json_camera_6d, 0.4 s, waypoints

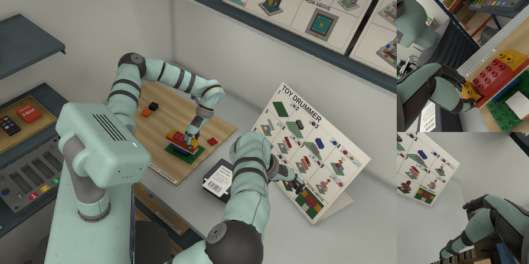R 207 150 981, -1 69 73, 100 -6 7, 81, tips 13 -10 103, 18 89 104, 3 90 105. L -20 36 1390, -1 69 72, 57 -59 57, 26, tips 13 -19 104, 18 -57 105, 3 -58 105. Base. Camera 1140, 1 -69 -73
{"right": {"position": [0.207, 0.150, 0.981], "rotation": [-0.095, -0.723, 0.684, 0.995, -0.061, 0.074], "gripper": 0.081, "thumb": [0.013, -0.010, 0.103], "index": [0.018, 0.089, 0.104], "middle": [0.003, 0.090, 0.105]}, "left": {"position": [-0.020, 0.036, 1.390], "rotation": [-0.823, -0.418, 0.386, 0.568, -0.592, 0.571], "gripper": 0.026, "thumb": [0.013, -0.019, 0.104], "index": [0.018, -0.057, 0.105], "middle": [0.003, -0.058, 0.105]}, "base": [0.000, 0.000, 0.000]}

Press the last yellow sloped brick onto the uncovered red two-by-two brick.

{"right": {"position": [0.207, 0.150, 0.981], "rotation": [-0.095, -0.723, 0.684, 0.995, -0.060, 0.075], "gripper": 0.081, "thumb": [0.013, -0.010, 0.103], "index": [0.018, 0.089, 0.104], "middle": [0.003, 0.090, 0.105]}, "left": {"position": [-0.022, 0.038, 1.394], "rotation": [-0.823, -0.416, 0.386, 0.568, -0.593, 0.571], "gripper": 0.011, "thumb": [0.015, -0.041, 0.098], "index": [0.017, -0.042, 0.100], "middle": [0.004, -0.051, 0.102]}, "base": [0.000, 0.000, 0.000]}
